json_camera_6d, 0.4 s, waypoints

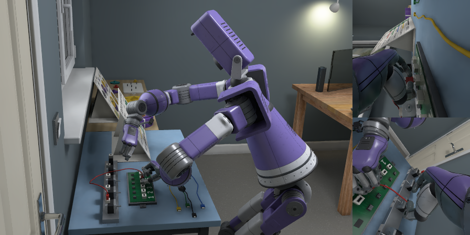R -214 172 1684, -37 89 25, 14 32 -94, 13, tips 17 27 106, 17 67 108, 7 43 75, -10 40 66. L -152 266 1720, -86 47 22, 7 53 -85, 4, tips 14 -33 106, 19 -59 109, 7 -45 62, -10 -43 56. Base. Camera 843, 3 -95 -32
{"right": {"position": [-0.214, 0.172, 1.684], "rotation": [0.920, 0.309, 0.242, 0.138, 0.322, -0.937], "gripper": 0.013, "thumb": [0.017, 0.027, 0.106], "index": [0.017, 0.067, 0.108], "middle": [0.007, 0.043, 0.075], "ring": [-0.010, 0.040, 0.066]}, "left": {"position": [-0.152, 0.266, 1.720], "rotation": [0.513, 0.709, 0.483, 0.070, 0.527, -0.847], "gripper": 0.004, "thumb": [0.014, -0.033, 0.106], "index": [0.019, -0.059, 0.109], "middle": [0.007, -0.045, 0.062], "ring": [-0.010, -0.043, 0.056]}, "base": [0.000, 0.000, 0.000]}

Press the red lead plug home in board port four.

{"right": {"position": [-0.215, 0.172, 1.684], "rotation": [0.920, 0.308, 0.242, 0.138, 0.322, -0.937], "gripper": 0.013, "thumb": [0.017, 0.027, 0.106], "index": [0.017, 0.067, 0.108], "middle": [0.007, 0.043, 0.075], "ring": [-0.010, 0.040, 0.065]}, "left": {"position": [-0.152, 0.271, 1.723], "rotation": [0.529, 0.734, 0.426, 0.079, 0.457, -0.886], "gripper": 0.000, "thumb": [0.022, -0.054, 0.094], "index": [0.023, -0.038, 0.093], "middle": [0.007, -0.045, 0.062], "ring": [-0.010, -0.043, 0.056]}, "base": [0.000, 0.000, 0.000]}
